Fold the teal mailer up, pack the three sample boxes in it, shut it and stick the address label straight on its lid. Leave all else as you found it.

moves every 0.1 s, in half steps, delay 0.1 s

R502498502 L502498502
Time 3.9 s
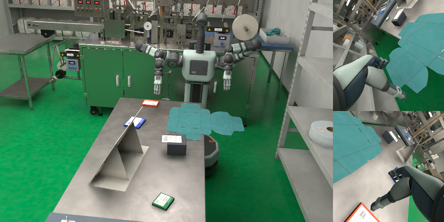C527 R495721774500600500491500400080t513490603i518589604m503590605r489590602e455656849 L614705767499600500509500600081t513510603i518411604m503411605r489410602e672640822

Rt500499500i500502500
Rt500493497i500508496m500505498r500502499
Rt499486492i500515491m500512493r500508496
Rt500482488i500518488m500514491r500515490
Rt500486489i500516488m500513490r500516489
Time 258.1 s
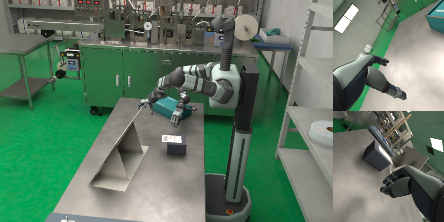C527 R525742685484593466460463416007t512529605i517550605m503549605r490550602e533689792 L474729706493600505583509445081t513510603i520411604m505410605r492466555e521645636

hold
hold
hold
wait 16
L519484461504486481500t500493501i500507501m500503500
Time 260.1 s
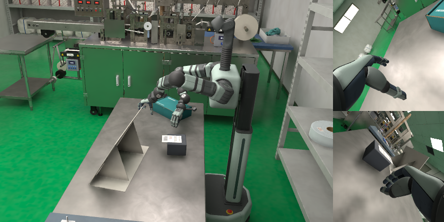C527 R525742685484593466460463416007t512529605i517550605m503549605r490550602e533689792 L474729706493600505583508445081t513510603i520411604m505410605r492466555e521645636

L537472420511472461500t500490501i500510501m500507500
L546466398513464452500t500488501i500511501m500510500
L544474397513464452500t500489500i500510500m500510500
L540478398511466451500t500489500i500511500m500510500
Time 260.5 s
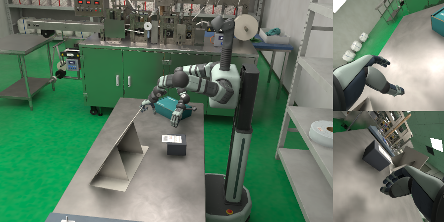C527 R525742685484593466460463416007t512529605i517550605m503549605r490550602e533689792 L480725693514598512591492459069t513501604i520421605m505417605r492466555e527641624

L538482398511466451500t500489500i500511500m500511500e546512424
L534484397513466452500t500488500i500511500m500511500e545520428
L535488391513464452500t500488500i500511500m500511500e545522437
L533492391511466451500t500497500i500505500m500511500
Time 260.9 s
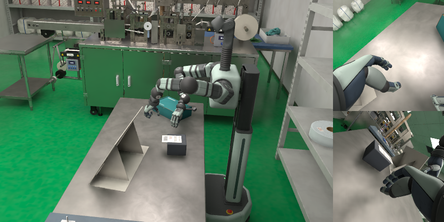C527 R525742685484593466460463416007t512529605i517550605m503549605r490550602e533689792 L489721672542586529591463481042t513487605i520434605m505430605r492466555e537643607

L533496391511466451500t500497500i500505500m500505500
L531498392513466452500t500497500m500505500
L528502394513466452500m500501500
L527506391513466452500t501487496i499507498m500506498r500500498
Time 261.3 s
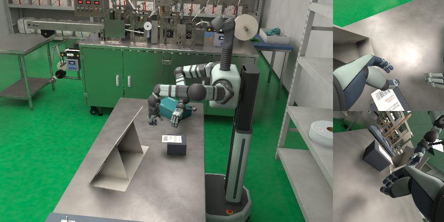C527 R525742685484593467460463416007t512529605i517550605m503549605r490550602e533689792 L497719649558564550575434497028t513481605i520442605m505440605r492466555e546647597

L525512391513466452500t500499500i500501500m500501500r499500500
L523520392513466452500i500498501r500500501
L515528397513466452500r500500501
L499544414513466452500i500498500
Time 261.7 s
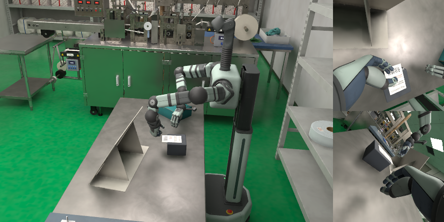C527 R525742685484593467460463416007t512529605i517550605m503549605r490550602e533689792 L503721626561536571547412504020t513476604i520444605m505443605r491466555e546650596

L482558436513466452500
L464564486513466454500e428614566
L457560525512470456500e459614544
L475538529509480471500
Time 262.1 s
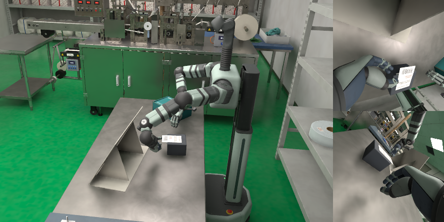C527 R525742685484593467459463416007t512529605i517550605m503549605r490550602e533689792 L499732613549509587513401503024t513479605i520442605m505442605r491466556e529666610

L494512515
hold
hold
L502498502500500500500
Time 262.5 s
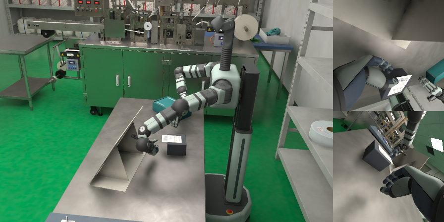C527 R525742685484593467460463416007t512529605i517550605m503549605r490550602e533689792 L496737617542500591500400500024t513479605i520442605m505442605r491466556e527675612

hold
L510502509500498500500
L529510519
L539512527
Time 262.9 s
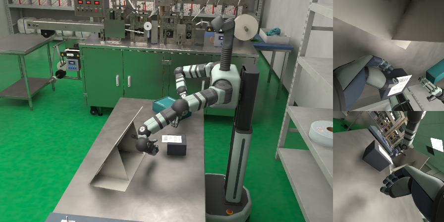C527 R525742685484593467460463416007t512529605i517550605m503549605r490550602e533689792 L496737617541500591500400500024t513479605i520442605m505442605r491466556e527675612

L536508533
L529502535
L522498538
L516498530
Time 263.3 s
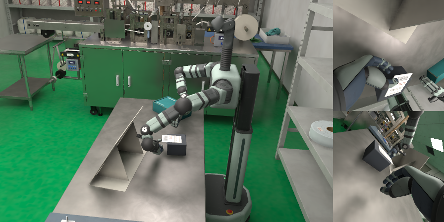C527 R525742685484593467460463416007t512529605i517550605m503549605r490550602e533689792 L503740623541500591500400500024t513479605i520442605m505442605r491466556e530671607

L509498514
hold
hold
hold
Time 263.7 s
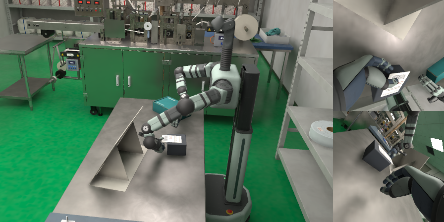C527 R525742685484593467460463416007t512529605i517550605m503549605r490550602e533689792 L504739627541500591500400500024t513479605i520442605m505442605r491466556e533670604

hold
hold
L503496505
hold
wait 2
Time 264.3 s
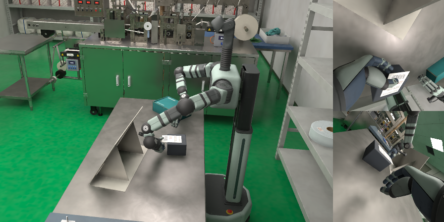C527 R525742685484593467460463416007t512529605i517550605m503549605r490550602e533689792 L504739627541500591500400500024t513479605i520442605m505442605r491466556e533670604

Lt500496500i500503500m500503500
Lt500494500i500505500m500504500
Lm500505500
Lt500495500i500505500m500505500
Lt500495500i500505500m500505500
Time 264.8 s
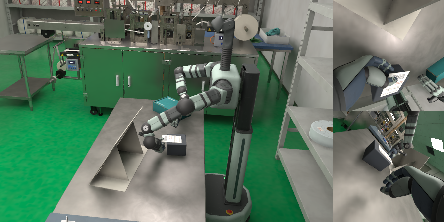C527 R525742685484593467460463416007t512529605i517550605m503549605r490550602e533689792 L504739627541500591500400500014t513473605i520447605m505447605r491466556e533670604

Lt500495500i500505500m500505500
Lt500495500i500505500m500505500
Lt500495500i500505500m500505500
Lt500495500i500505500m500505500
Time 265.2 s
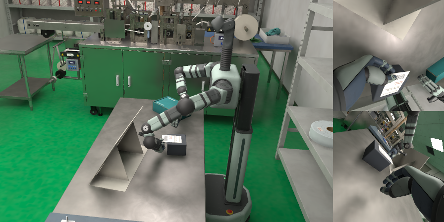C527 R525742685484593467460463416007t512529605i517550605m503549605r490550602e533689792 L504739627541500591500400500002t513468605i520453605m505453605r491466556e533670604

Lt500497500i500504500m500503500
L503498503t500495498i499502499m500502499r500500499
Lt501489496i499504498m499504498r500500498
Lt501486494i499504497m499505496r500500497
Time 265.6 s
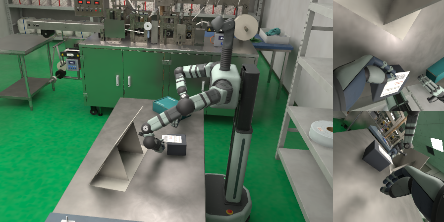C527 R525742685484593467460463416007t512529605i517550605m503549605r490550602e533689792 L504739627541500591500400500000t513465605i520456605m505455605r491466555e533670604

Lt501488495
Lt501488495i499504498m500508496r500500498
L504488501t501491496i499504499m500507497r500500498
L504470501r500500498e511472488
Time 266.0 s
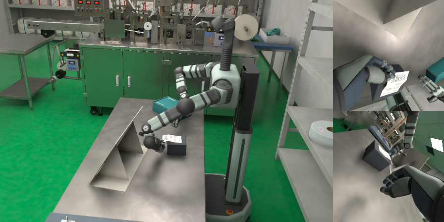C527 R525742685484593467460463416007t512529605i517550605m503549605r490550602e533689792 L505739627541500591500400500000t513462604i520457604m505455605r492466552e533670604

L506456501t501490496r500500498
L510452500i498505498r500500498
L514448501t501494498i499503499m500503499r500499498
L516442502t501498500i499501500m500502500e526450483
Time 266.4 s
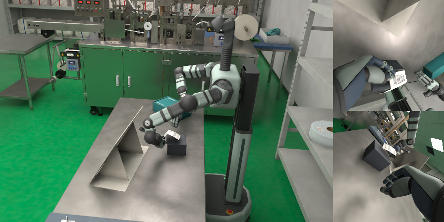C527 R525742685484593467460463416007t512529605i517550605m503549605r490550602e533689792 L505731627541500591500400500000t512462603i520457605m505457604r492466549e536664601

L520438501m500502499r500499499
L524438501r500499500
L520452503498500500500
L510476502
